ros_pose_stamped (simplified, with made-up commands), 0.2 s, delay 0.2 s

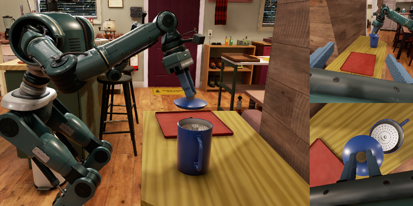R 575 -395 199, 38 -15 -91, -36 -93 0, 21. L 435 184 340, 42 -90 -7, -89 -40 -24, 110. Base. Camera 502 -1143 399, -4 95 -30, 100 4 1
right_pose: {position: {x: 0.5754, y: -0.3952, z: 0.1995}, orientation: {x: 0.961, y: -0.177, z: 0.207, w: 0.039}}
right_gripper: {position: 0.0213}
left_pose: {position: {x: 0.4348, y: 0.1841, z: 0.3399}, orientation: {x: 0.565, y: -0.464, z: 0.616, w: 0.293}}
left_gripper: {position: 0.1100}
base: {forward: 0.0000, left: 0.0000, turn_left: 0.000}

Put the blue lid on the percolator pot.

right_pose: {position: {x: 0.5695, y: -0.4423, z: 0.1929}, orientation: {x: 0.955, y: -0.208, z: 0.205, w: 0.048}}
right_gripper: {position: 0.0000}
